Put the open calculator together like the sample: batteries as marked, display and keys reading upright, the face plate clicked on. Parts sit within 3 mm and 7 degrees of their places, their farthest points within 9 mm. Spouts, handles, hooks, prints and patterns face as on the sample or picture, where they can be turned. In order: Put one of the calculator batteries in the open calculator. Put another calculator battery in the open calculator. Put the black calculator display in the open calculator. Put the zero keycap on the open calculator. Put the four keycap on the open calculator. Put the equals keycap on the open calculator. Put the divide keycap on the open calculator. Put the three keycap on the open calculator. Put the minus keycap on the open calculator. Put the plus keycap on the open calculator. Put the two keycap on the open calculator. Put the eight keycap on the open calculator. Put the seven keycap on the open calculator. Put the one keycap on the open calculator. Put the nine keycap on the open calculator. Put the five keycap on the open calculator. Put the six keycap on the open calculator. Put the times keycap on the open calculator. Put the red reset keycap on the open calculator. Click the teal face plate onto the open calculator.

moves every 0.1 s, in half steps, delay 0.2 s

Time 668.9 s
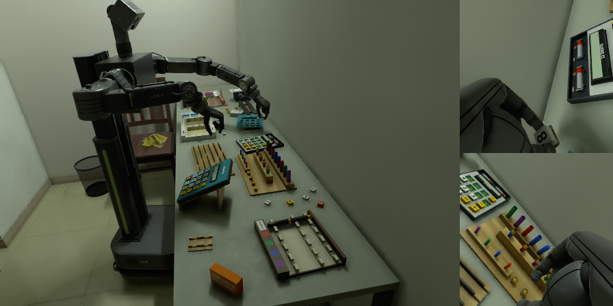C527 R479602504500600500593500537013t512521604i512557606m506536562r491534555l482533550e391555461 L534634616504600506422500562008t513476605i513448605m505463556r492465550l482466546e457572671

L466520388502550496500
L467520394501548497500
L470520402501548497500e510524431
L476524424500550496500
L481528444500548496500
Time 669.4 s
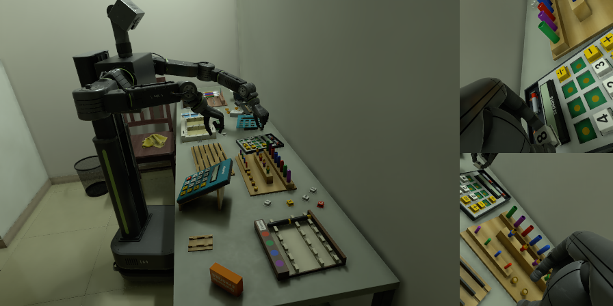C527 R479602504500600500593500537013t512521604i512557606m506536562r491534555l482533550e391555461 L528639590508600505452500588008t513476605i513448605m505463556r492465550l482466546e460577658

L487524470501534497500
hold
hold
hold
hold
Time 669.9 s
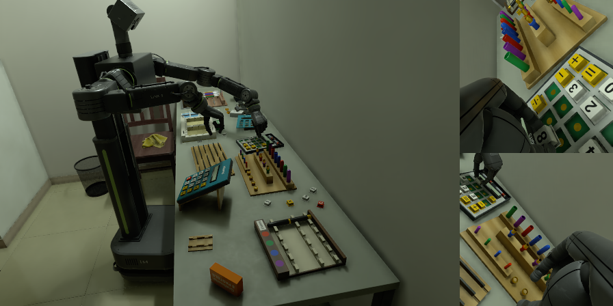C527 R479602504500600500593500537013t512521604i512557606m506536562r491534555l482533550e391555461 L526643584511599503470500595008t513476605i513448605m505463556r492465550l482466546e460581651

hold
hold
L498498504
L499496505
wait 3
L498510501500498500500
L499522498500496500500
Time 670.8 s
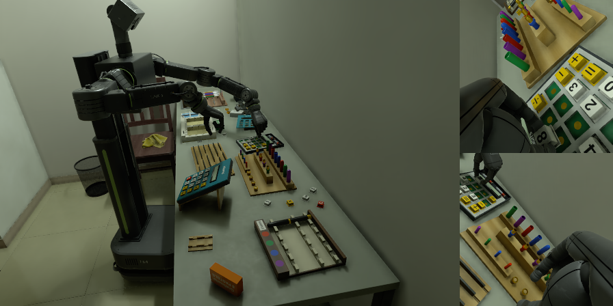C527 R479602504500600500593500537013t512521604i512557606m506536562r491534555l482533550e391555461 L526643585511599503470500595008t513476605i513448605m505463556r492465550l482466546e460581651

L498526497
L496524498t500495499i501504499
L496516500499498498500t500498500i500501500
L496510500t500501500i500499500
L496504500t500501500
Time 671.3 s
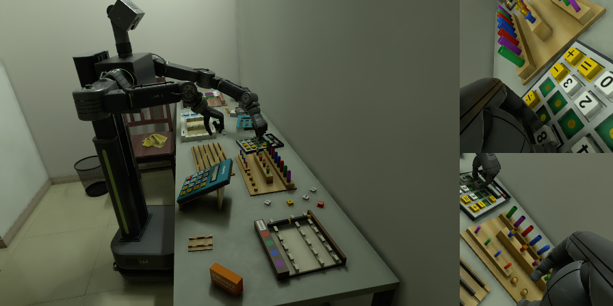C527 R479602504500600500593500537013t512521604i512557606m506536562r491534555l482533550e391555461 L526648584511599504468500595008t513477605i513448606m505463556r492465550l482466546e459584649

L496502500500500500500t500502500i500498500
Lt500503500i499498500
Lt500504500i499496500
Lt501504500
L498500504t501504500i500496500
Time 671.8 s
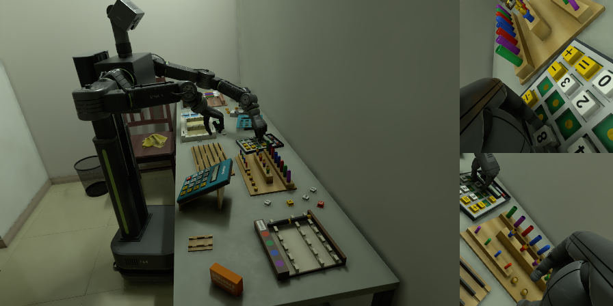C527 R479602504500600500593500537013t512521604i512557606m506536562r491534555l482533550e391555461 L526648584511599503467500595011t512479605i513446605m505463556r492465550l482466546e459584649

Lt501504500
L498492504i501500500
L497480502t500499500i500500499m500500502r500500502l500500501
L497468511498500508500t500497500i500501500m500501503r500501504l500501502
L499462522493502520500m500501503l500501503
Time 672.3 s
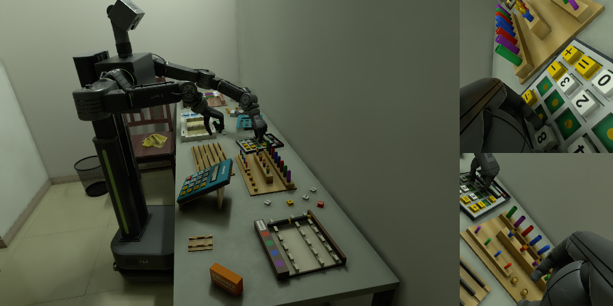C527 R479602504500600500593500537013t512521604i512557606m506536562r491534555l482533550e391555461 L526647584511599503467500595017t513483604i513443605m505463556r492465550l482466546e459584649

L497468523492504521500m500501503r500500503
L498480515m500500502r500500502l501501502
L497492507497502507500m500500502l500500501
Lr500500501l500500501
Lm500499501
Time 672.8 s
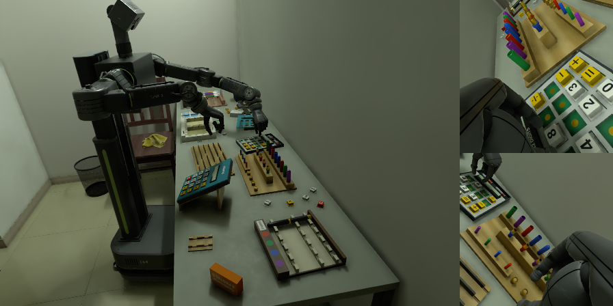C527 R479602504500600500593500537013t512521604i512557606m506536562r491534555l482533550e391555461 L526642587500600500469500595013t513480605i513443606m505465560r492466555l482468549e460582649

L497498502m500499501
L492496510t500502500i500497500m500499501
L480490533m500499501
L464484561e488486586
L449476591e477480618
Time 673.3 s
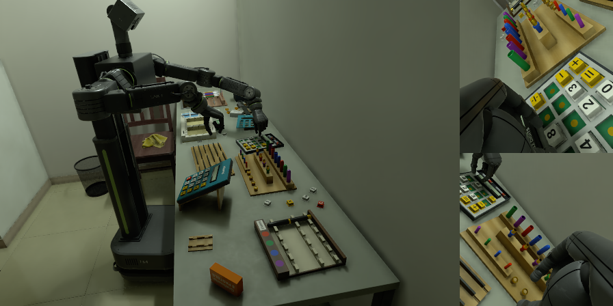C527 R479602504500600500593500537013t512521604i512557606m506536562r491534555l482533550e391555461 L525642588500600500469500595016t513481605i513441606m505464562r492466555l482467550e459582652

L437474609e463476634
L432474620
L430478621
L430484621
L430490621501502502500
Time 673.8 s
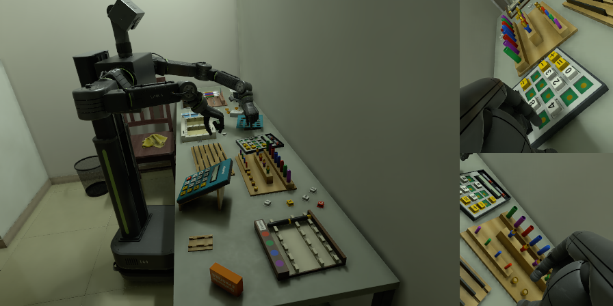C527 R479602504500600500593500537013t512521604i512557606m506536562r491534555l482533550e391555461 L513637610501600500469501595017t513482605i513440606m505463562r492466555l482467550e451578679

L429494623
L429498623e417480591
L429500623
L429500623
L431500622498502501500
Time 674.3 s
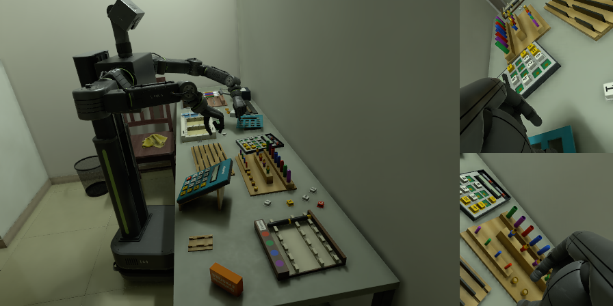C527 R479602504500600500593500537013t512521604i512557606m506536562r491534555l482533550e391555461 L497636638501600500469500595017t513482605i513440606m505463562r492466555l482467550e435574700

L431500622
L429504623
L431508622
L431516622
L433520619
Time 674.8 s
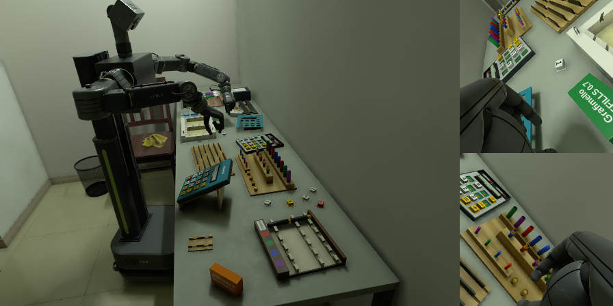C527 R479602505500600500593500537013t512521604i512557606m506536562r491534555l482533550e391555461 L484637661501600499470501595018t513482605i513440606m505463562r492466555l482467550e415570713

L435524613
L440528603
L451532582501502502500
L466534560
L480524533
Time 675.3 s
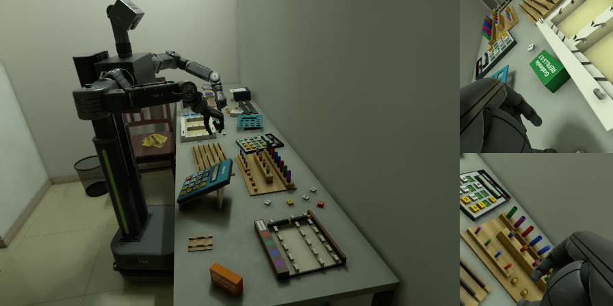C527 R479602505500600500593500537013t512521604i512557606m506536562r491534555l482533550e391555461 L471642685500600499470501596018t513482605i513440606m505463562r492466555l482467550e402565717

hold
L495502503502500499500
hold
hold
L504512491
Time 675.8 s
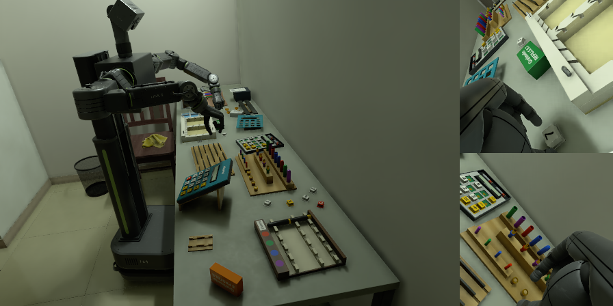C527 R479602505500600500593500537013t512521604i512557606m506536562r491534555l482533550e391555461 L469645689500600499471501596018t513482605i513440606m505463562r492466555l482467550e401565718

L509524483
L508532482
L505528488t500496500i500503500
L500520496t500494500i500505500
Li500506500
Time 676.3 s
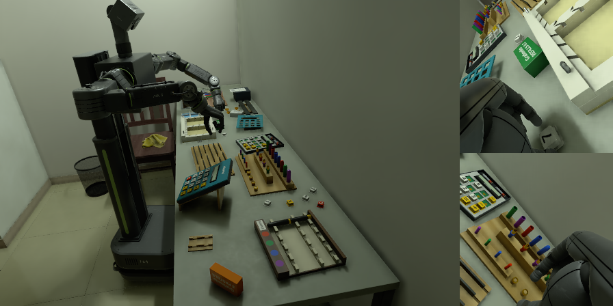C527 R479602505500600500593500537013t512521604i512557606m506536562r491534555l482533550e391555461 L470650686500600500471500596015t513480605i513441606m505463562r492466555l482467550e403568717

L498504501t500495500i500506500
Lt499496500i500506500
Lt500498500i500502500
Lt500496498i500505498
Lt501494498i501507498m500500497r500500498l501500498
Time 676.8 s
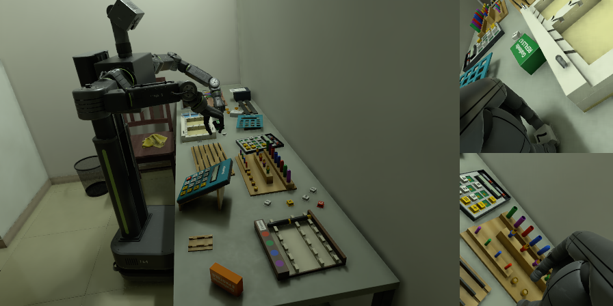C527 R479602505500600500593500537013t512521604i512557606m506536562r491534555l482533550e391555461 L470651686500600500471500596008t513476605i513446606m505463562r492466555l482467550e404569717

Lt501492498i501508498
Lr500500497
Lm500500497l500500498
L498500497t500493498r500500498
hold
Lm500500498r500499498l500499499
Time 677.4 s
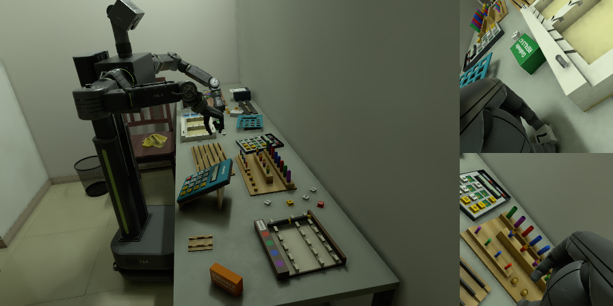C527 R479602505500600500593500537013t512521604i512557606m506536562r491534555l482533550e391555461 L470651686500600500471500596007t513475604i513447606m505463558r492466552l482467547e404569717

L497500499
hold
hold
L505476488
L514456473
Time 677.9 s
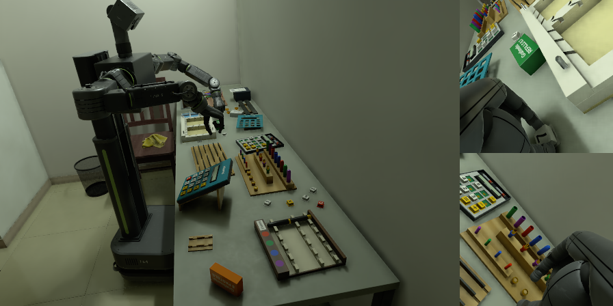C527 R479602505500600500593500537013t512521604i512557606m506536562r491534555l482533550e391555461 L470651686500600500471500596008t513475604i513447606m505463556r492465550l482466546e404569717

L531440442501498497500
L544440418e526498494
L555448397e547508486
L561456392501500497500e560510480
L563464386500500496500
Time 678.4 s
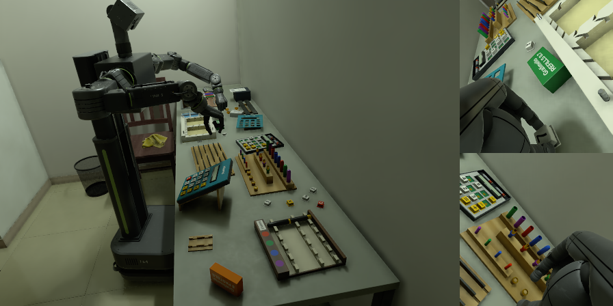C527 R479602505500600499593500537013t512521604i512557606m506536562r491534555l482533550e391554461 L477641674501600500470500595008t513475604i513447606m505463556r492465550l482466546e407568716

L563474386501500495500
L563482383
L563490383501498495500
L564494381
L564496381500498496500t502493499l500500499
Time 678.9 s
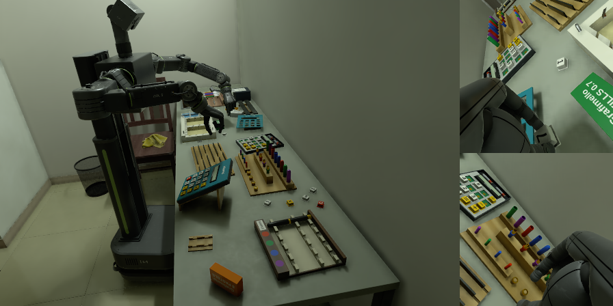C527 R479602504500600499593500537013t512521604i512557606m506536562r491534555l482533550e391555461 L491636650503600501470500595008t513475604i513447606m505463556r492465550l482466546e424572708

L563498383500500496500e589516426
L563500383501500495500e586508421
L563502383501500495500
L563504383501498495500
L563508383
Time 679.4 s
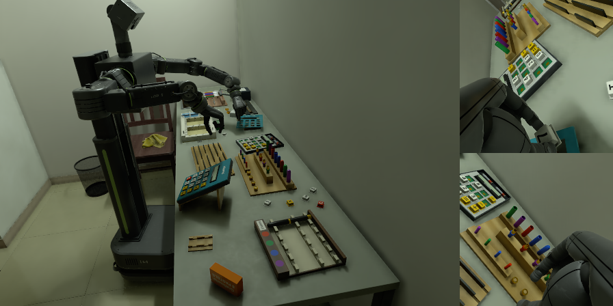C527 R479602504500600499593500537013t512521604i512557606m506536562r491534555l482533550e391555461 L505636624506600502470500595008t514475605i513447606m505463556r492465550l482466545e442575693

L564510385501498495500
L560514390
L555518397500500493500t499493498
L544526418
L532530439
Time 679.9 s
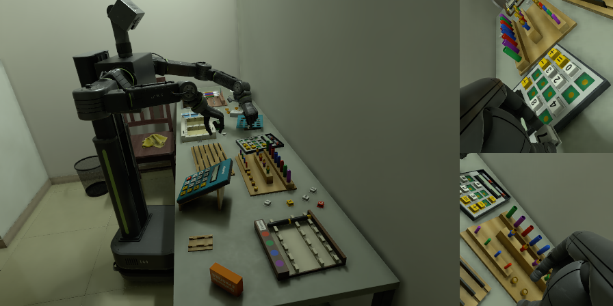C527 R479602504500600500593500537013t512521604i512557606m506536562r491534555l482533550e391555461 L518639600508600503469500595008t514475605i513447606m505463556r492465550l482466545e456579670

L517524466500498496500
hold
L502504499
hold
hold
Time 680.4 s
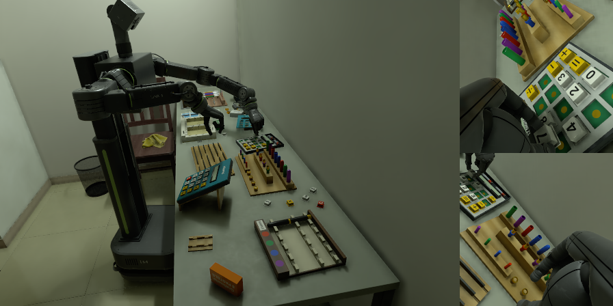C527 R479602504500600500593500537013t512521604i512557606m506536562r491534555l482533550e391555461 L523643592510599503468500595008t513475605i513447606m505463556r492465550l482466545e458582660

hold
hold
hold
L499498505
hold
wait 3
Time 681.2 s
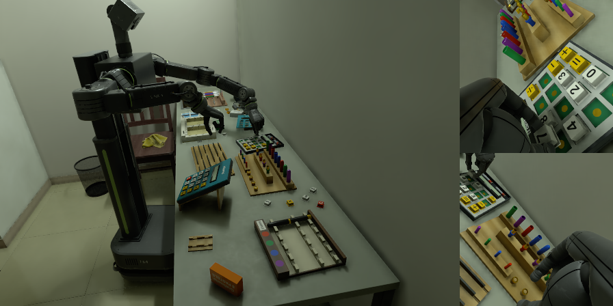C527 R479602504500600500593500537013t512521604i512557606m506536562r491534555l482533550e391555461 L523643592511599503468500595008t513475605i513447606m505463556r492465550l482466545e458582660

L498510501
L499522503e500506488
L499526503
L499524503t501495499i501505499
L497516502t500498500i500502500
L494510501t500501500i500499500
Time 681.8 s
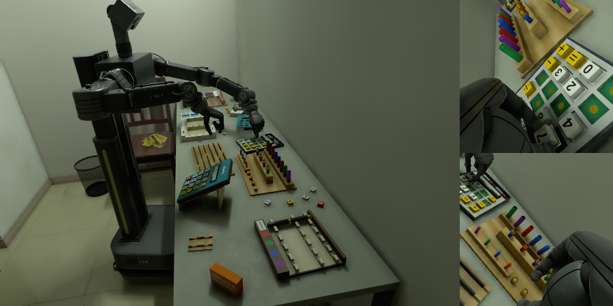C527 R479602504500600500593500537013t512521604i512557606m506536562r491534555l482533550e391555461 L524646592511599503468500595008t513475605i513447606m505463556r492465550l482466545e458583658

Lt500501500
Lt500502500i500498500
Lt500502500i500497500
Lt500504500i500496500
Li499496500
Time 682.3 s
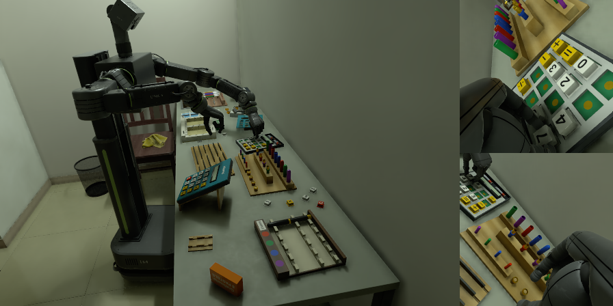C527 R479602504500600500593500537013t512521604i512557606m506536562r491534555l482533550e391555461 L523648592511599503468501595010t512478605i513446606m505463556r492465550l482466545e457584658

Li499496500
Lt500503500i499496500
L498494501
L498482501i500496500
L498470508498500508500t501504500
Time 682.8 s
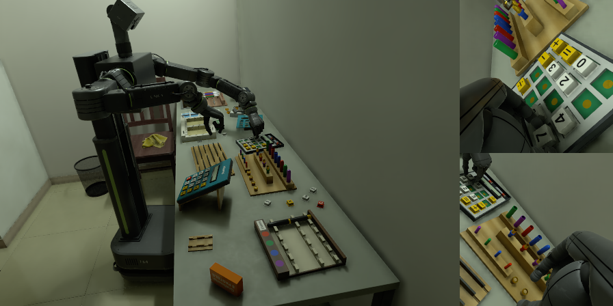C527 R479602504500600500593500537013t512521604i512557606m506536562r491534555l482533550e391555461 L523648592511599503468500595013t512479604i513443605m505463556r492465550l482466545e457584658

L498462520494500517500t501500500
L497468523492500521500t500498500i500501500m500500503r500500502l500500501
L498480515t500497500i500502500m500501504l500501503
Lm500500505
Li500502500m500500502r499500502l500501503
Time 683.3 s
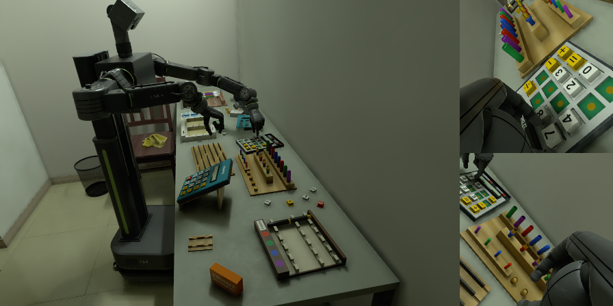C527 R479602504500600500593500537013t512521604i512557606m506536562r491534555l482533550e391555461 L523643594502600500468500595016t513481605i513440605m505463557r492465551l482466545e458582659

Lm500500502
Lm500500502r500500502
L498500501500502500500r500500502l501500501
L499512491500504500500
L501524483500506500500
L501530483r500501501l500500501
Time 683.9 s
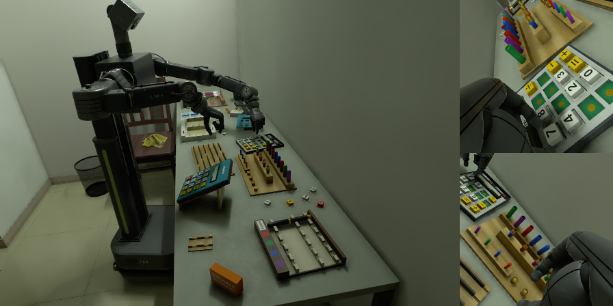C527 R479602504500600500593500537013t512521604i512557606m506536562r491534555l482533550e391555461 L523642594500600500469501595014t513479605i513442605m505464562r492465554l482468549e458583658

L499528491
L497518499
L497510502t500497500i500504500
Lt500495500i500505500
L498502501
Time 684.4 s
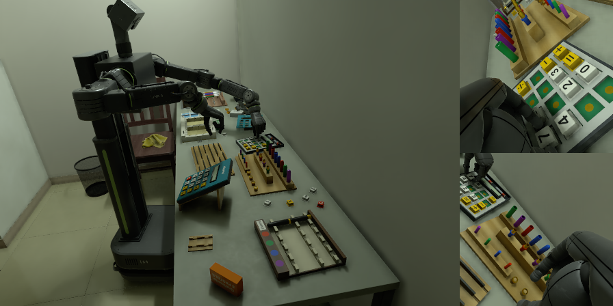C527 R479602504500600500593500537013t512521604i512557606m506536562r491534555l482533550e391555461 L523648592500600500471500596013t513479605i513443605m505464562r492466555l482468550e458586653

Lt500496500i501506500
Lt500498499i501503499
Lt500494498i501507498m500500498r500500498l500500498
Lm500500497l501500498
Lt500492498r500500497
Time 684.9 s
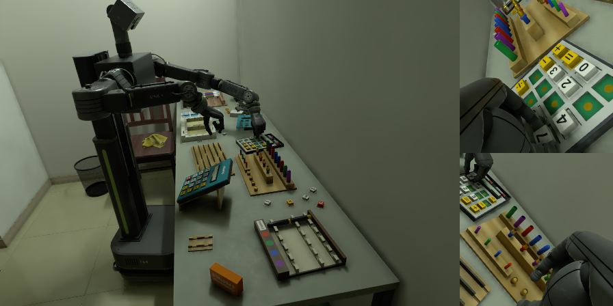C527 R479602504500600500593500537013t512521604i512557606m506536562r491534555l482533550e391555461 L523648592500600500471500596008t513476604i513447605m505463562r492466555l482468550e458586653

Lm500500497l501500498
Lt501493499m500500497r500500498l500500498
L497500502r500500498
L496500500t501494499m500500498
L494500501t500498499i500502499m500500501r500499500
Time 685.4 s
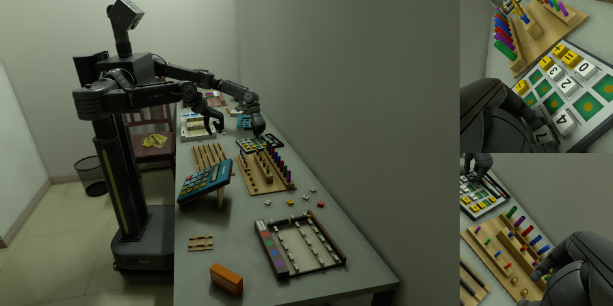C527 R479602504500600500593500537013t512521604i512557606m506536562r491534555l482533550e391555461 L523648592500600500471500596007t513475604i513447605m505463557r492466552l482468547e458586653

Lt500501500i500499500r500500501l500500501
Lt500501500
Lt500502500i500498500
Lt500503500i500497500
hold
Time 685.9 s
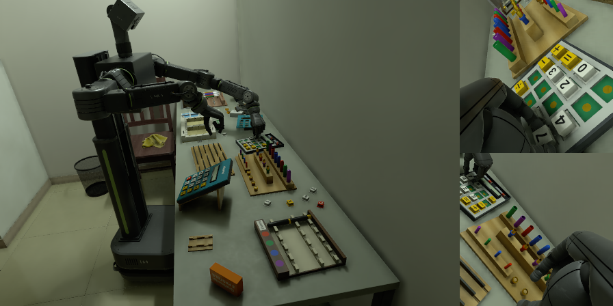C527 R479602504500600500593500537013t512521604i512557606m506536562r491534555l482533550e391555461 L523648592500600500471500596010t513477604i513446605m506463558r492466552l482468547e458586654

L498498501
Lt500502500i500498500
Lt500502500
Lt500502500i499497501
Lt500501500
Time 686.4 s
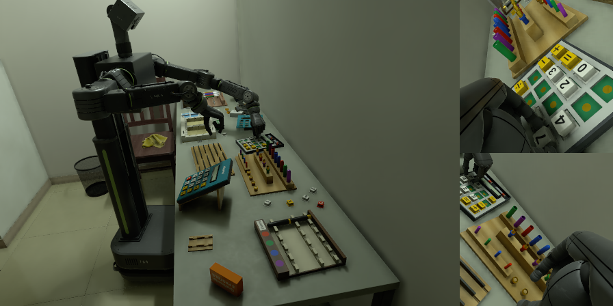C527 R479602504500600500593500537013t512521604i512557606m506536562r491534555l482533550e391555461 L523648592500600500471500596012t512479604i513445605m506463558r492466552l482468547e458586653

Lt500499500
hold
Lt500498500i500497500
R498502513501496502500t500498500i500503500 L496490505500498500500
R499512538504488502500 L493468511500494500500
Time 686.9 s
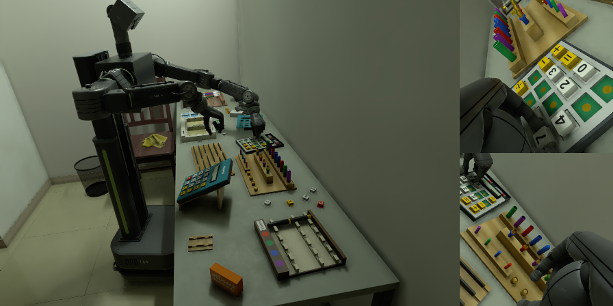C527 R479602504500600500593500537013t512521604i512557606m506536562r491534555l482533550e391555461 L523648592500600500471500596012t512479604i513445605m506463558r492466552l482468547e458586654

R500524570505480504500 L484448528500488500500
R501534599507474503500 L472436559500480500500m500500502r500500501l500500501e489458595
R501540620507472503500 L458436586500474500500t500501500r500500502e473448623
R502544629507472503500 L449438602498470501500i500501500m500501503l500500501
R500546630507474503500 L445440607498470501500m500500502r500500502l501500501
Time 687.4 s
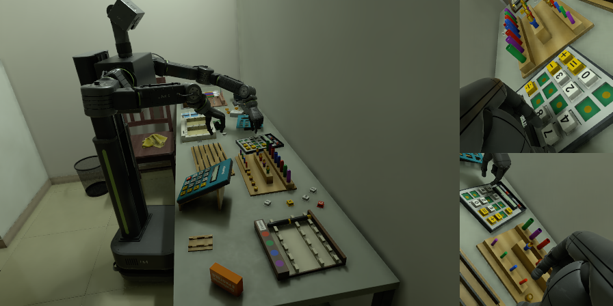C527 R479607519498600503587501549017t512519604i512560606m506536562r491534555l482533550e400552463 L519639599501600500461500592013t513478604i513442606m506463560r492466553l482468548e456579668

R500548630508474505500 L445440607499470503500m500500502
R500546630508472505500 L445438607499470503500l500500501
R503546631508472505500 L445438607499468503500
R503548631508472505500e606510572 L446438609501468502500
R501548632508472505500e601514580 L446438609501468502500
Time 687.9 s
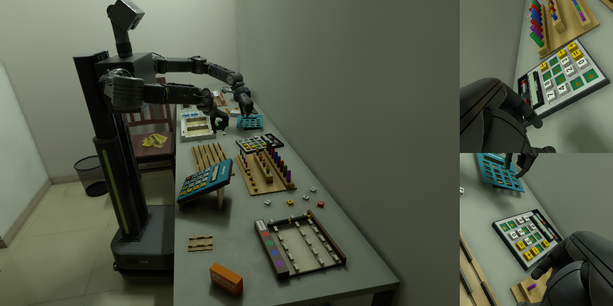C527 R480618546493600506575501566017t512519604i512560606m506536562r491534555l482533550e421550473 L508626622501600499442501581013t512479604i513443606m506464562r492466555l482468549e443570693

R501548632508472505500e595518586 L447440606501470502500
R503548631508472505500 L447440606501470502500e412470564
R503546631508474505500 L447438606501470502500e407466560
R505546630506474506500 L447438606501468502500
R502548629505474504500 L446442602501468502500
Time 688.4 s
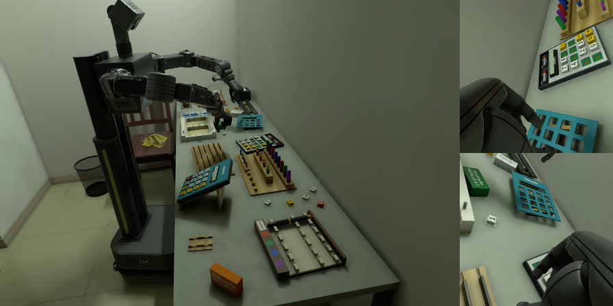C527 R481629577486599509559501581017t512519604i512560606m506536562r491534555l482533550e441554491 L497612647501600500423501564013t512479604i513443606m506464562r492466555l482468550e424563709

R504546628505472504500 L451444594499468503500
R504546628506472506500 L462454576501472502500
R504544623506472506500e533570611 L475472548
R504544609506474506500 L489486521500492500500
R503546584503474505500
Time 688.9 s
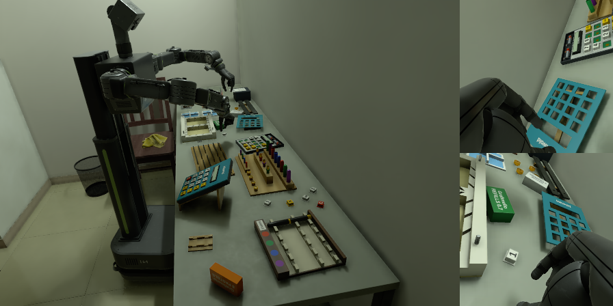C527 R482638602480598508543501590017t512519604i512560606m506536562r491534555l482533550e453567514 L489603663500600500413500548013t512479604i513443606m506464562r492466555l482468550e407560717

R502542555503478505500 L497498499500500500500
R500528528502484503500
hold
R498502501502498499500
L499498498
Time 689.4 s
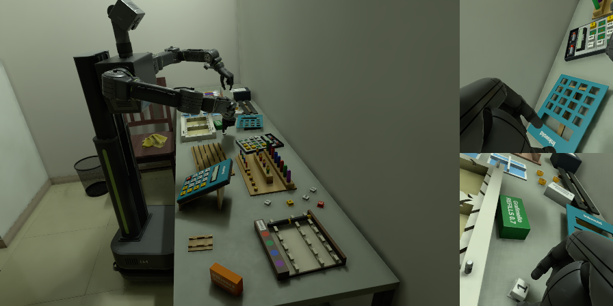C527 R482646614475597507529501596017t512519604i512560606m506536562r491534555l482533550e454579527 L488603664500600499412500548013t512479604i513443606m506464562r492466555l482468550e406560717

hold
R499500498
R497510507
R495520515500498500500
R493528516
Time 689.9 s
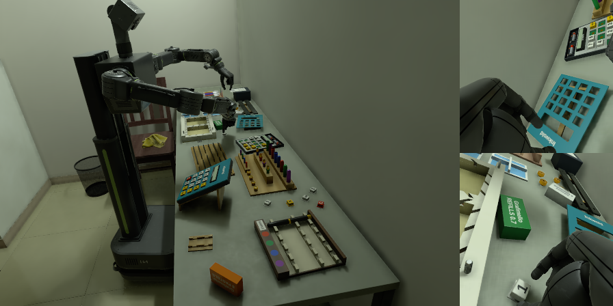C527 R483646614475597507529500596017t512519604i512560606m506536562r491534555l482533550e454579527 L488603664500600499412500548013t512479604i513443606m506464562r492466555l482468550e406560717

R493528509t500502500i500497500
R497522502t500505500i500494500
R497512499i500494500
Rt500505500i500494500
R499500498t501504500i501494500
